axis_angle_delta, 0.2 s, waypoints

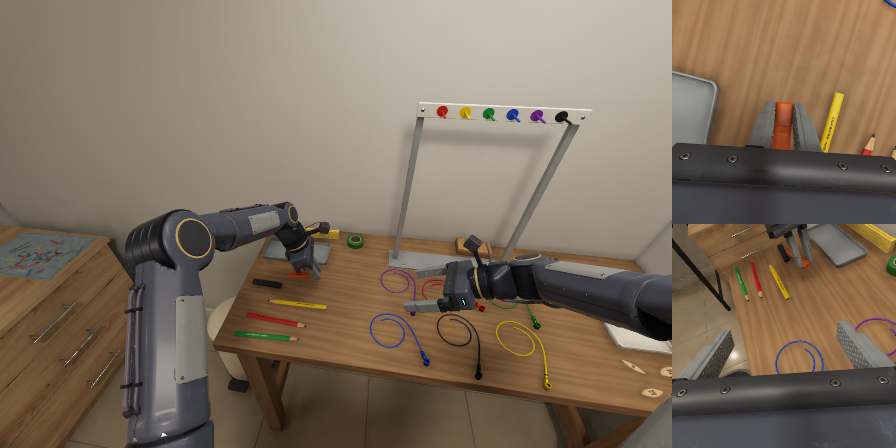R 495 -105 187, 17 83 -52, 95 -29 -15, 110. L 614 155 66, 6 -36 -93, -98 -18 0, 18. Camera 58 13 709, 77 12 -63, 15 -99 0

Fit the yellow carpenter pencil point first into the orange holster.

right position: 1.1 5.0 -2.2; rotation: -0.53 -0.36 0.77 5.2; gripper: 7.0
left position: -0.5 1.4 0.7; rotation: 0.19 0.03 -0.98 12.8; gripper: 0.0
